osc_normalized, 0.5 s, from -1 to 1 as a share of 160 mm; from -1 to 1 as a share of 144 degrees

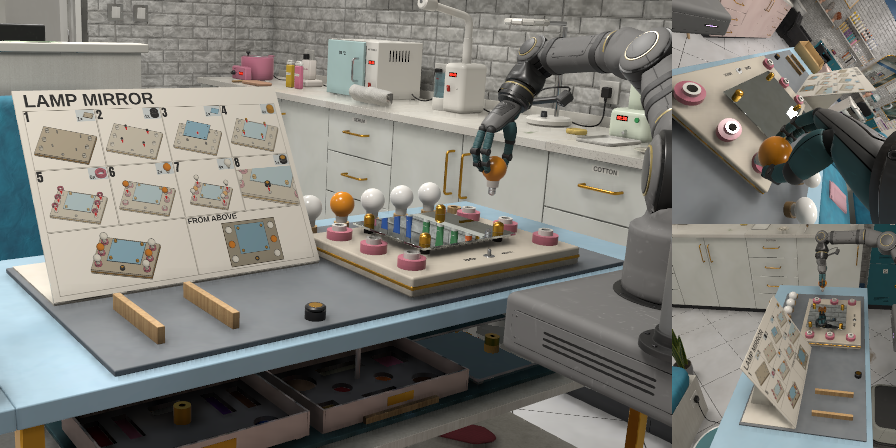R 525 -124 984, 2 0 -100, -4 100 0, 37, tips 13 13 105, 20 62 106, 6 62 106. Base. Camera -549 951 1234, 80 -55 -24, -56 -83 4

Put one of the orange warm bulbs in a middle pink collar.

[-0.293, 0.111, -0.055, -0.001, -0.002, 0.297, 0.46, 0.000, 0.000, 0.000, 0.000, 0.000, 0.000, 0.000, 0.000, 0.000, 0.000, 0.000, 0.000]
